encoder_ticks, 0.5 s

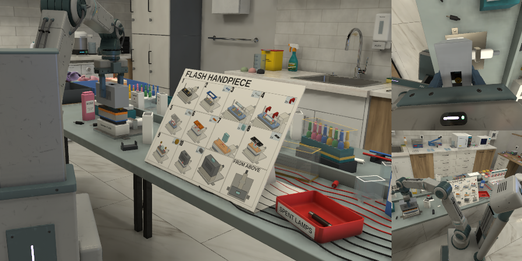R joints 32 23 4 82 -2 75 -48, 525 -253 149, -1 0 -100, 35 -94 0, 56. Torso joints 402. Base. Camera -893 -50 384, 91 -34 -25, -34 -94 2
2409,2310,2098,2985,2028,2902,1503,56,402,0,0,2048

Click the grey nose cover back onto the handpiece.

2429,2315,2125,3002,2016,2881,1512,44,402,0,0,2048
